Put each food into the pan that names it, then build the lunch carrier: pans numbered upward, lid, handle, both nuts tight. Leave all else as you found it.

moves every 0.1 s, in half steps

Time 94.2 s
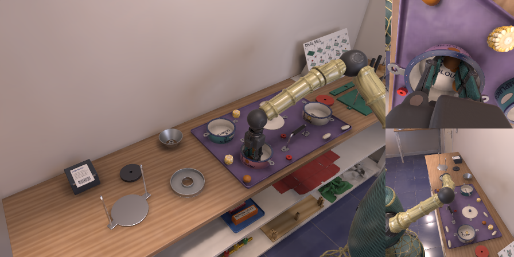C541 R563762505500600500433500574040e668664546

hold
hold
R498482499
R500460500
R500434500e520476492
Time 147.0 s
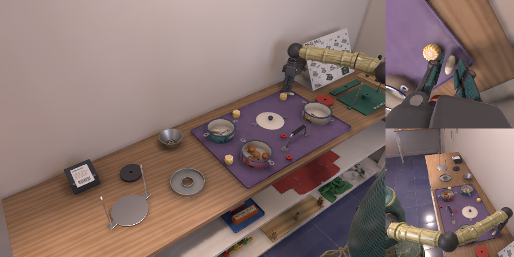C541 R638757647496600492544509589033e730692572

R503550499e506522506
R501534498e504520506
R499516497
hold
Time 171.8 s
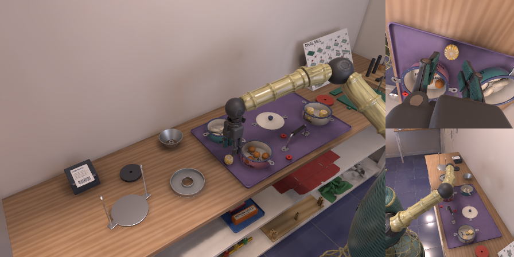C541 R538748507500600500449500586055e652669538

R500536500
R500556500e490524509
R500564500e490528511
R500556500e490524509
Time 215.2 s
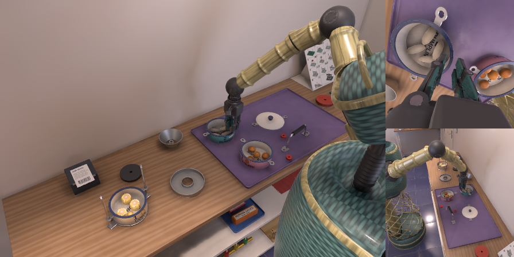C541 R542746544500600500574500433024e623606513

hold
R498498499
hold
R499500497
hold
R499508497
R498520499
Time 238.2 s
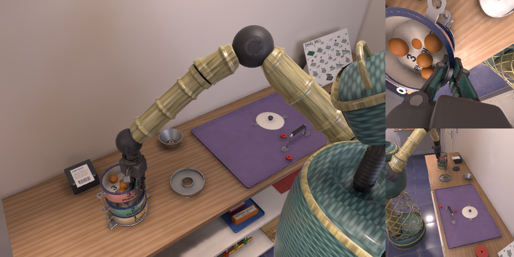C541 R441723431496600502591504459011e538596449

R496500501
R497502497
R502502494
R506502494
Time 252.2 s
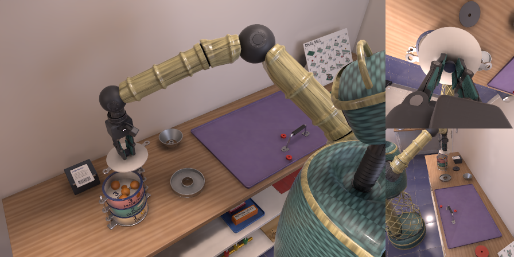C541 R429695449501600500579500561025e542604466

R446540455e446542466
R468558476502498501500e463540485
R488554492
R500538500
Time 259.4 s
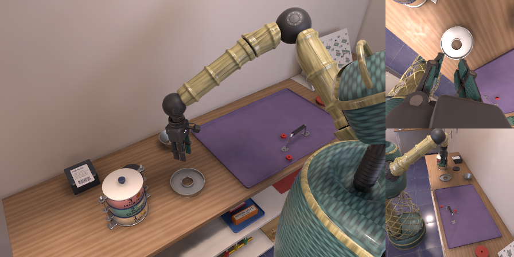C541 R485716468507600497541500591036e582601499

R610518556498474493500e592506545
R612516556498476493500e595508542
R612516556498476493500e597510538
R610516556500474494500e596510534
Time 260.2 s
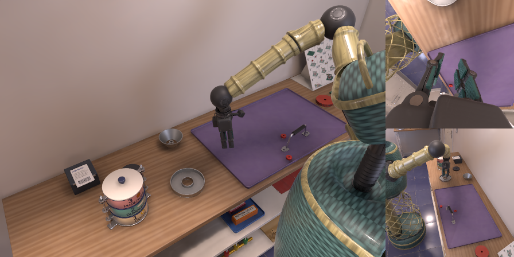C541 R533723493515599499504500600036e626606514

R612516556500474494500e606522512
R612516556500474494500e610522507
R610518556502476494500e608526502
R610518556503476492500e609530498
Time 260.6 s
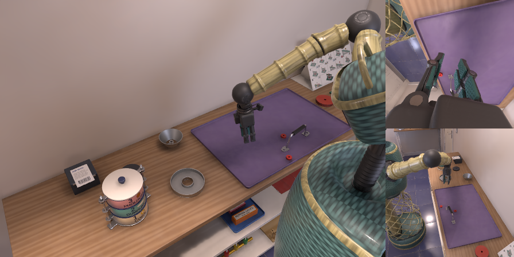C541 R557727505518598502485500599036e651612515

R610516556503476492500e611534492
R612516556502474494500e615538486
R612516556502474494500e615544481
R612516556503476492500e616552477
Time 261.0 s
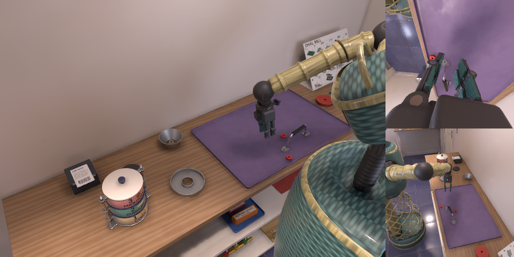C541 R581731517520598507467500594036e677621512

R610518556503476492500e618562472
R608516555504476495500e617570463
R599514550504478495500e607576461
R588512544504480495500e594580461
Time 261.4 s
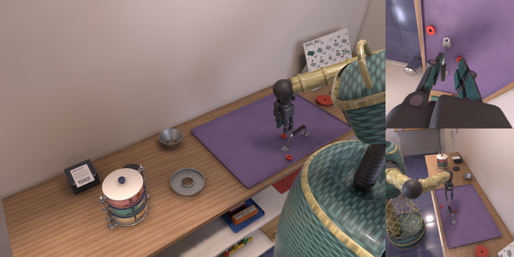C541 R604734529521597512451500587036e703637505

R571512538502484494500e582584465
R546508525502490494500e548562479
R529504514504494495500e528538487
R520502509503494497500
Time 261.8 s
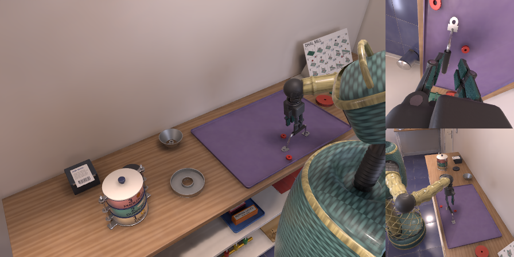C541 R616736535522596515443500582036e716652499

R521502507
R522500510501496498500
R522502510501496498500
R516504510501494498500e522586486
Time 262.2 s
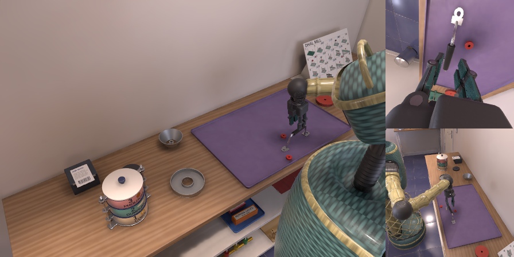C541 R620737537522596517441500580036e722665495

R516504510e519620483
R522502510501496498500
R530506513501494496500e514606473
R526504511503494497500e512550479
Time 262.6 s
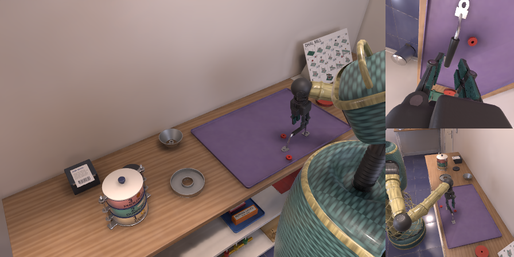C541 R625738539522596518437500578036e726692490

R513502505e507524487
R503498499501500498500e501506498
Re499496502
hold
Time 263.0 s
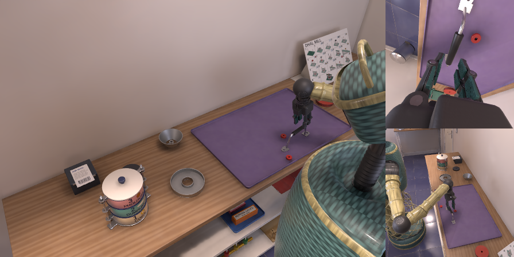C541 R627738540523596519436500577036e727694489

hold
Re502492501
hold
hold
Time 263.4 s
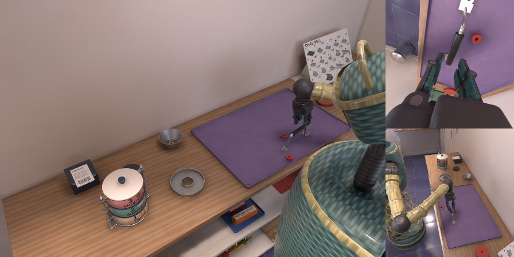C541 R627738540523596518436500577036e727693489

hold
R498498499
R498502499
R498510499e502490501
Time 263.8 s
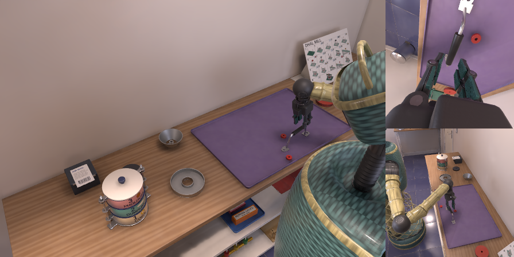C541 R627738540523596519436500577036e727693489

R497522497e502486501
R497536497e501476503
R496544499e500466506
R498538499e501472504
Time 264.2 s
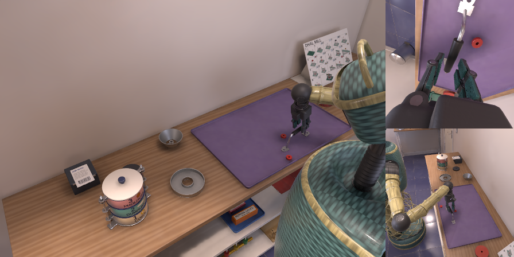C541 R627746540523596519436500577036e727687490

R499526497e501482503
R499512497e502490501
hold
hold
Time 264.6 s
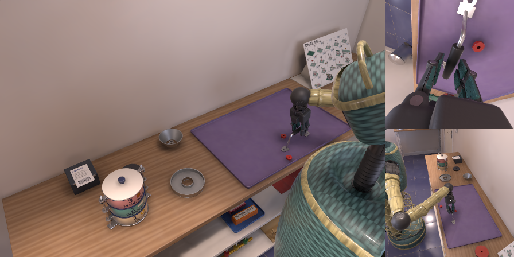C541 R626749540523596519436500577036e727684491

R499500497500500500464
hold
hold
hold
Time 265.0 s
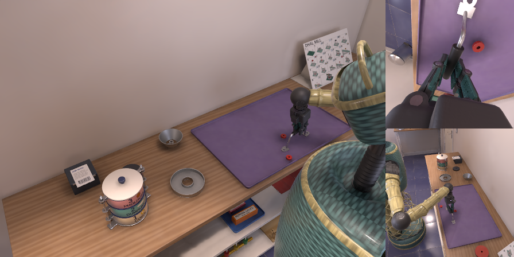C541 R626749540523596519436500577019e727684491

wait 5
R499500497
hold
hold
hold
R491486495
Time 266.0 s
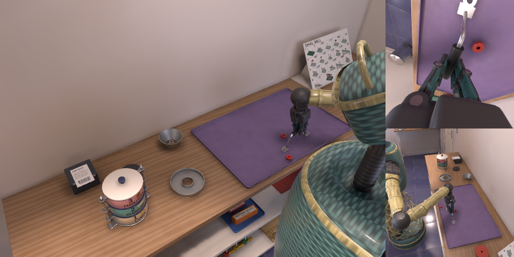C541 R626749540523596519436500577019e727684491

R480472491e488456517
R458462481500498500500e471410534
R436460471e444376550
R423464464e426368554
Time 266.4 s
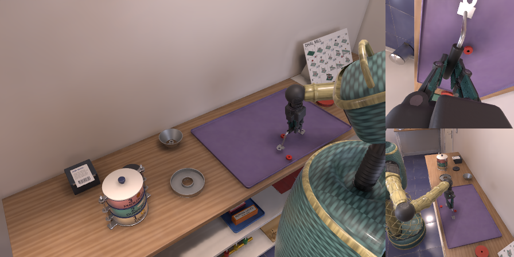C541 R616742535523595519436500577019e720666498

R417470460499498502500
R413470459499498502500
R406470454499498502500
R403472455e390418540
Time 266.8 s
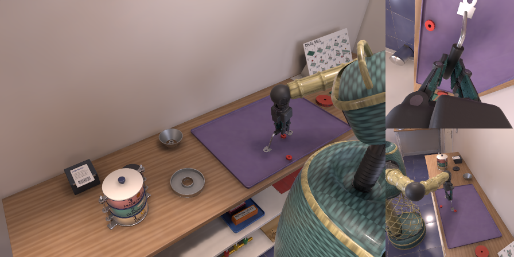C541 R597736526523595520435500576019e699640509

R405474458497496501500e392430534
R405474458e390436529
R401470455499498502500e390442523
R400470452e390448518
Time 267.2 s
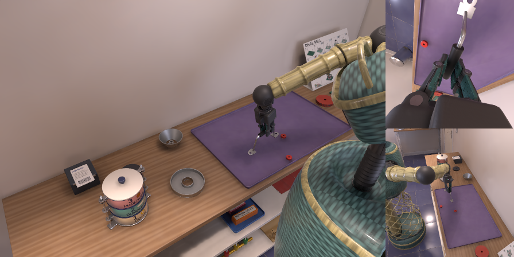C541 R579731518522595520433500575019e674625515

R402470453499498502500e392450511
R403470455499496502500e392458506
R403472457e395464503
R403472455e394468499
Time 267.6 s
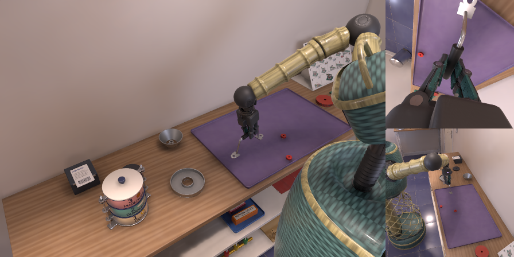C541 R555724507522596520432500573019e650615517

R401470455500498500500e398470496
R401470455e399474492
R403470457499498502500e403476487
R403472455499496502500e402470476
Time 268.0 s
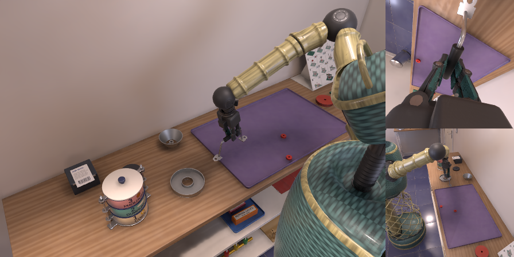C541 R534718497522595520431500572019e627609515

R403472455e401464467
R403470455e405472469
R403470455499498502500e411484471
R405474456499496502500e413490471
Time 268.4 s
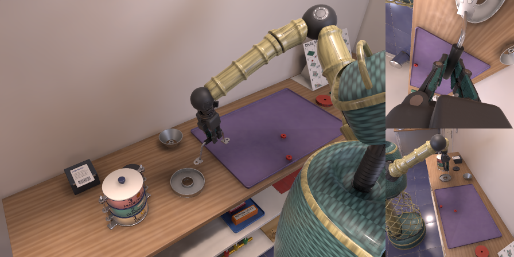C541 R513712488521596520430501571019e605603508

R405472456e415494470
R405472456e416496466
R405474456500498500500e417500464
R405472456500496500500e420500463
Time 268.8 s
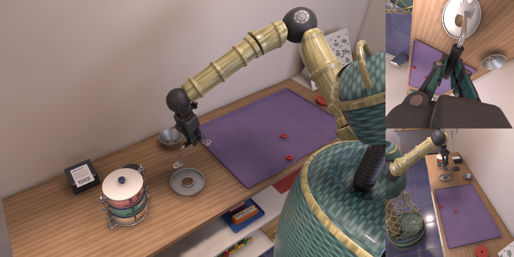C541 R492706478521595521428501570019e586602501

R405472456e423502460
R405472456501498503500e424504458
R407474457501498503500e424506456
R405472456e424508452
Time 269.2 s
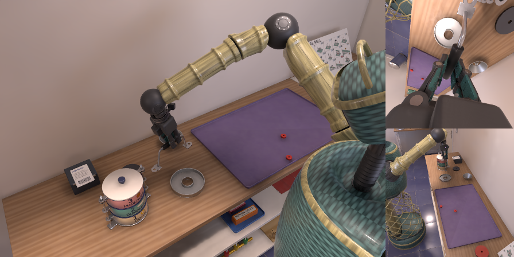C541 R471700469520596521427500569019e568603492

R405474456500496500500e424514450
R405474456e425516448
R405472456e426516444
R405472456501498503500e430518441
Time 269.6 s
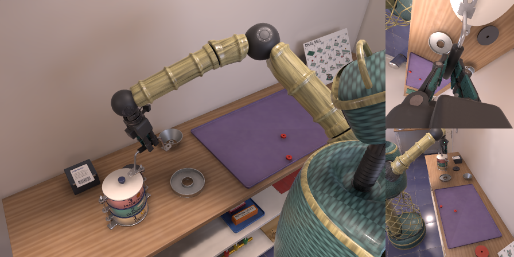C541 R450694459521596521426501568019e551607480

R406474454501496503500e429522437
R405476456e428528434
R403476455e426544438
R413492459501498503500e431550442
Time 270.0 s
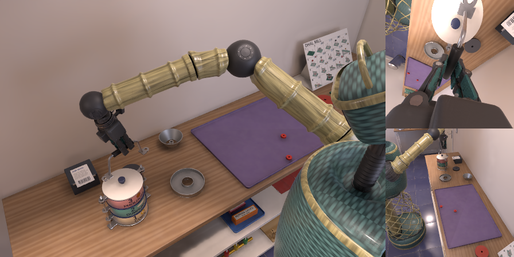C541 R429689449520596521425501566019e535614466

R427516468502496501500e441550445
R452530479
R478534490
R496524501
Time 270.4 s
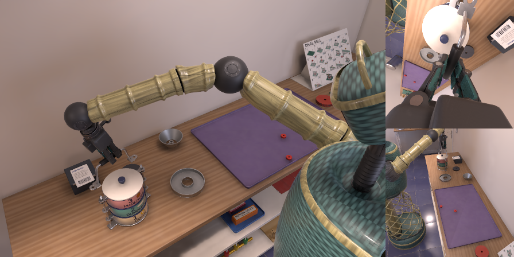C541 R420695445520595522424500565019e525623457

R501508503499500502500
hold
hold
hold
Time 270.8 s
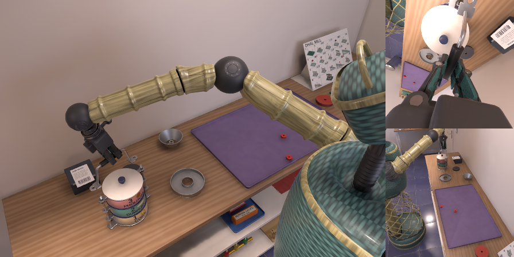C541 R420696445519596522424500565019e525623458

hold
R502498501
R502498501
R502498501
hold
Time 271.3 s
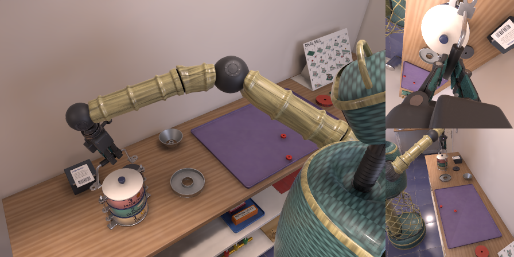C541 R420696445519596522424500565019e525623458

R502500501
hold
R500498500
hold
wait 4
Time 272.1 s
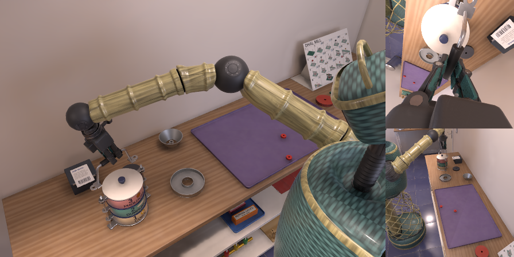C541 R420696446519596522424500565019e525623458

R515504486
R528508476
R530514475
R524518481
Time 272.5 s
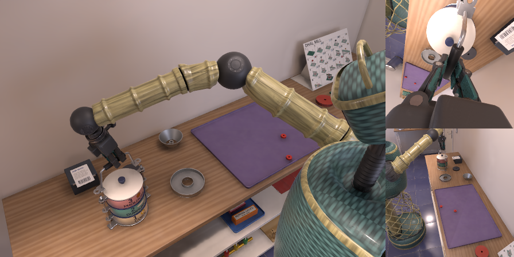C541 R425698442519596523424500565019e527620459

R510516489e501506509
hold
R501502498
R503500497
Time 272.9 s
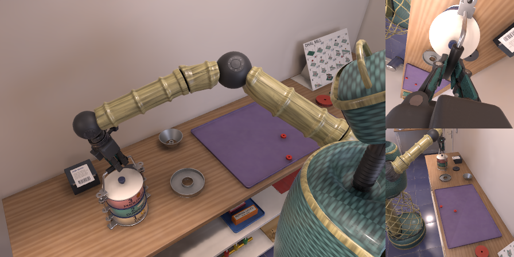C541 R426700440519596522424500565019e528621461

R504502499
R503502503
R501504504
R497504503
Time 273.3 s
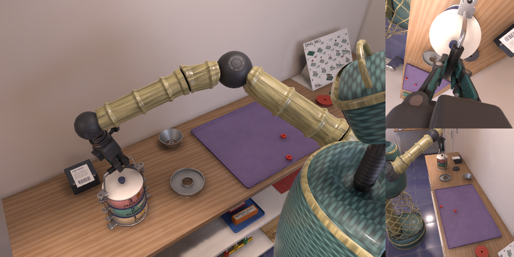C541 R427701441519596522424500565019e528621461

R496502501
R497502497
R499504496
R503504497
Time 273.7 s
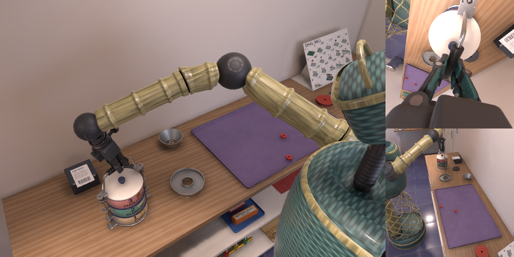C541 R426702440519596522424500565019e527622461

R503502499
R501502503
hold
hold
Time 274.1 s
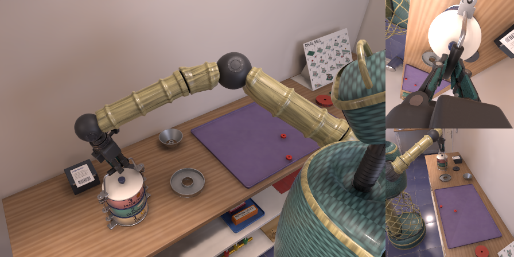C541 R426703440519596522424500565019e528622461

hold
R501502498
R501508498
R500510500
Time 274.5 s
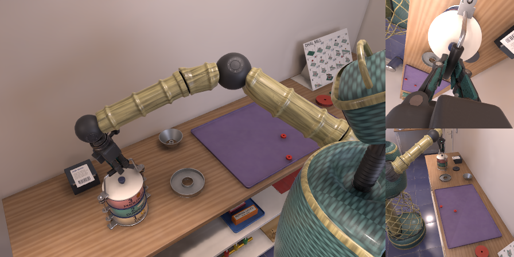C541 R426704440519596522424500565019e527622461

R498508499
R498504495
R498502495503500499500
R502498501
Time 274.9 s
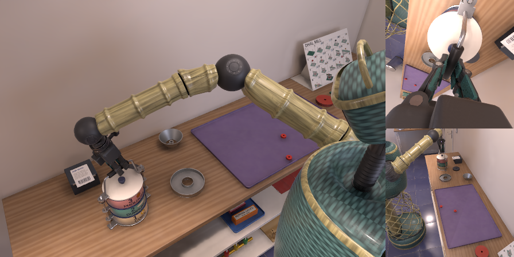C541 R426705440520595523424500565019e526623460

R506498508
R501498509
R495498502
R501498498
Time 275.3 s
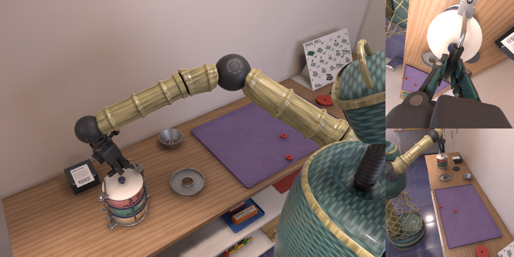C541 R426705441520595522424501565019e527623460

R506500494
R505500498
R498500499e499510504
Re497512503
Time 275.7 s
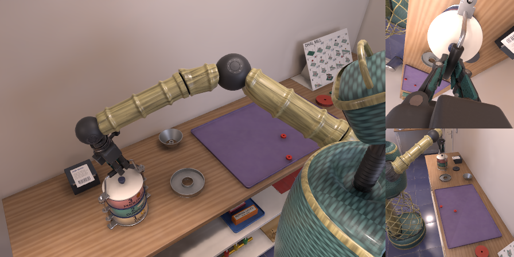C541 R427705440520595523424500565019e527623461

hold
R500500500
hold
hold
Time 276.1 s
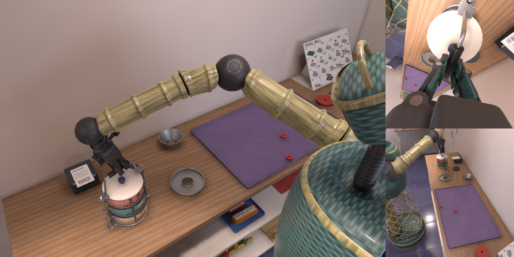C541 R426705440520595523424500565019e527623461

hold
R500500500500500500515
hold
hold
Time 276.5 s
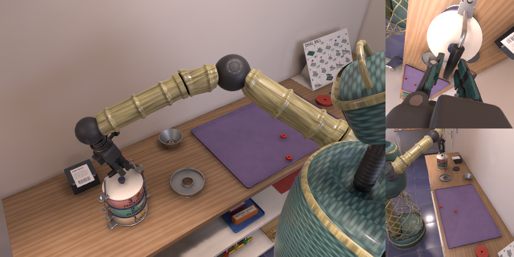C541 R426705440520595523424500565034e527623461

hold
hold
hold
hold
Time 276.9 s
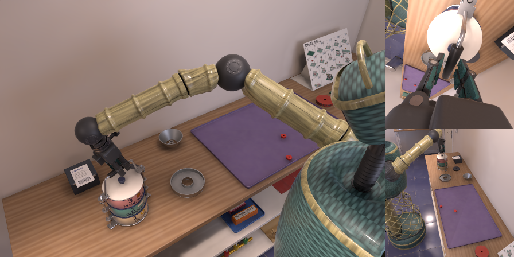C541 R426705440520595523424500565034e527623461

R500480500
R502458501
R509432503
R525418509497496501500e533454514
